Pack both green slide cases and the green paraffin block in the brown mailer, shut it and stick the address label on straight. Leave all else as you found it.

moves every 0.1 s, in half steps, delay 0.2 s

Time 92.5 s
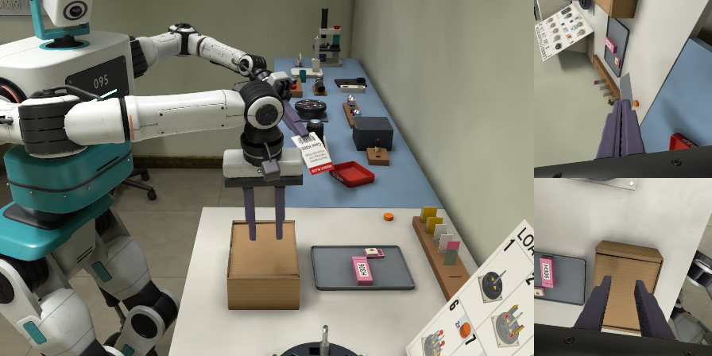C526 R500632461503598517400503499036e424568432 L522627564546549426472587540000e439586668

L454498393498532498500
L455496395496532499500e572474453
L455496395495532497500
L455496395497530496500
L455500395498530498500
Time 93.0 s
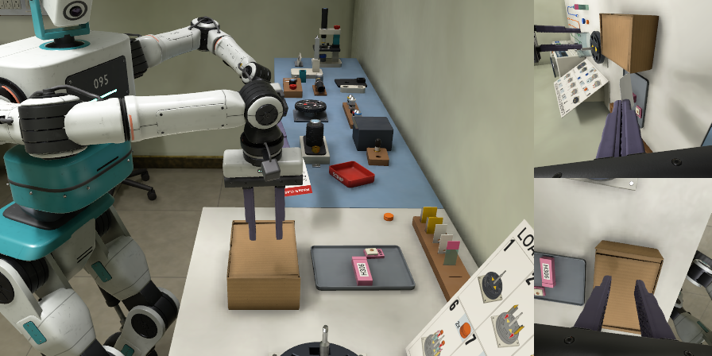C526 R500632461503598517400503499036e424568432 L508627532520545413489589544000e458580657

L461500396498526498500
L469504394498522498500e567496417
L477506392498516498500
L485510393500510498500
L493514393500506500500
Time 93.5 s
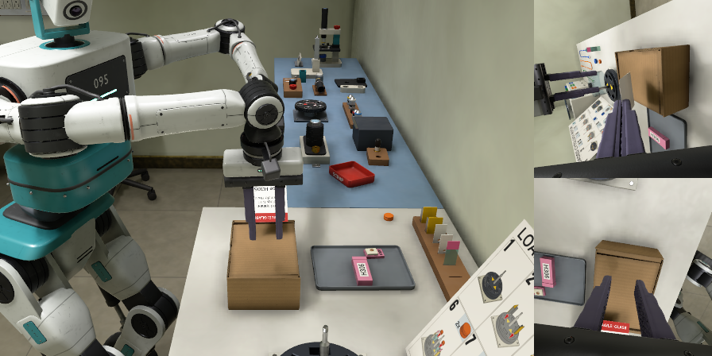C526 R500632461503598517400503499036e424568432 L499628502502544410499590544000e477579635

L499514400
L500510439
hold
hold
hold
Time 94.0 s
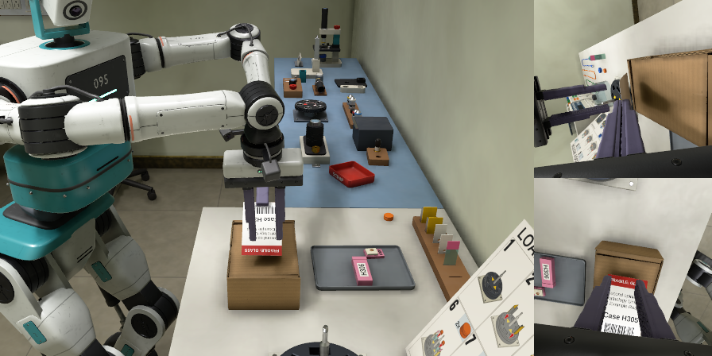C526 R500632461503598517400503499036e424568432 L498630485500544410500590544000e485578616

hold
hold
R498514511496500501500 L502520500
R498528521492500500500 L502538502
R499532527490500500500 L504544507
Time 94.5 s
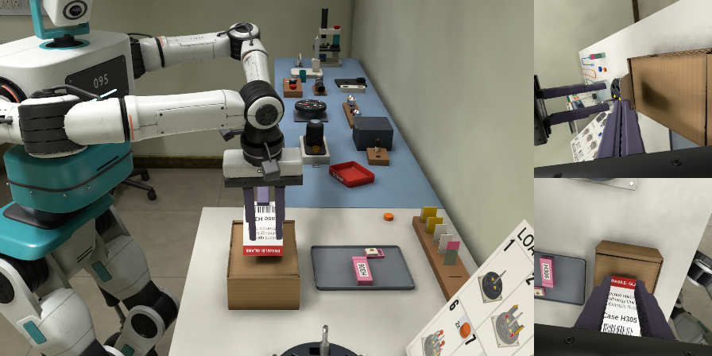C526 R499633462503599516400503499036e425568432 L498632485500544410500590544000e485579616

R497530525490500500500 L503538514
R496532523488500500500 L501534514
R498536521488500500500 L501532514
R500536518488500500500 L501530514
R498536513487502498500 L500528510
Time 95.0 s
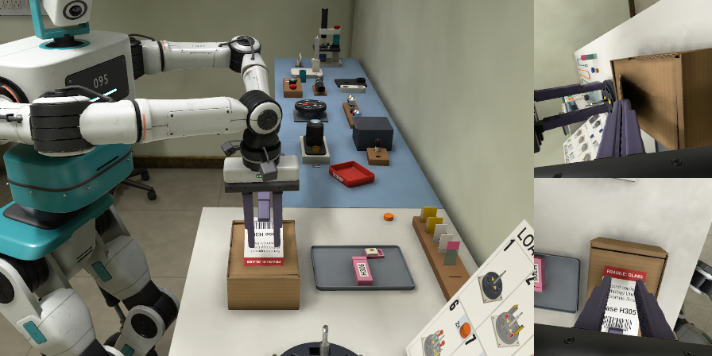C526 R499642468503600506400503499036e428569435 L499642488500544410500590544000e485588618

R500530508 L499516506
R500524502
R500522500
R500520500
hold
